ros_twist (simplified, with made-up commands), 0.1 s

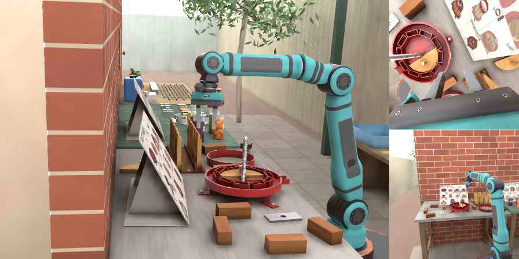R 753 120 220, 5 19 -98, 92 -39 -2, 44. Camera 1168 1720 594, -22 -95 -23, -98 22 4

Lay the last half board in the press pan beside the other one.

twist: {linear: {x: 0.208, y: -0.150, z: -0.034}, angular: {x: 0.11, y: -0.10, z: 0.20}}
gripper: {position: 0.044}
